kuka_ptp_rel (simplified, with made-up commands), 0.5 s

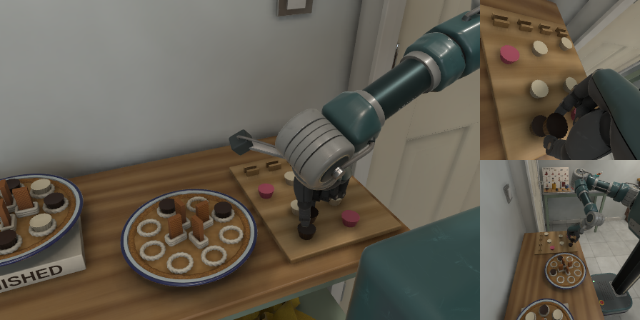R joints 105 29 -113 129 -112 101 -36, 430 -83 76, 2 -3 -100, 71 -71 3, 14, tips 15 26 124, 15 65 125, 6 44 65, -10 40 58, -21 40 52. Torso joints 668. Base. Camera 0 232 528, 76 -33 -56, -40 -92 0

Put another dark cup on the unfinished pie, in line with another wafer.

PTP_REL {A1 0.03, A2 -21.61, A3 2.06, A4 -15.03, A5 8.23, A6 -0.74, A7 5.45}
GRIP(0.6)
SET_middle({middle_x 0.1, middle_y 1.0, middle_z -1.5})
SET_ring({ring_x -0.4, ring_y 1.1, ring_z -1.1})
SET_little({little_x -0.3, little_y 0.8, little_z -0.9})
